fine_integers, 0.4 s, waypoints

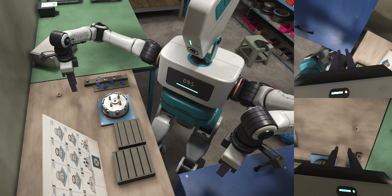R 336 -497 109, 0 1 -100, -68 -74 -1, 40. L 400 249 206, 0 0 -100, 99 -17 0, 20. Base. Camera 787 167 855, -58 -33 -74, -53 85 5
33642,-49708,10872,-29169,11378,110,4034,39961,24895,20606,-23991,-20252,39,1999,0,0,0

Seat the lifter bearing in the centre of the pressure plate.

36360,-58801,9108,-29281,11419,-25,4034,39961,24893,20610,-23983,-20247,36,1999,-2,-5,-2
